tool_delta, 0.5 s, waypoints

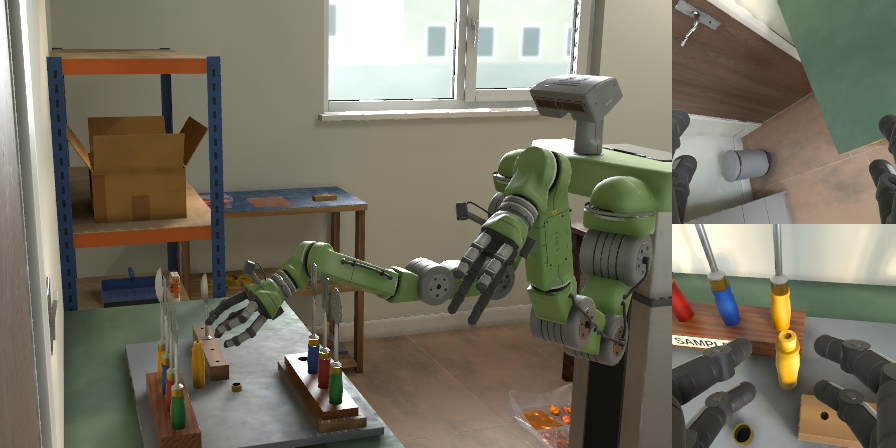R -237 610 1659, -77 51 -38, -44 0 90, 43, tips 18 -30 147, 18 29 147, -18 30 147, -18 -30 146. L 206 394 1235, -53 68 -51, 6 63 78, 126, tips 18 74 147, 18 -74 147, -18 -74 147, -18 74 147. Base. Camera 745, 0 22 97, 100 -1 0

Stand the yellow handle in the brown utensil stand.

R513503553499489501501t500500500i500500500m500500500r500500500 L500500500 B500500500
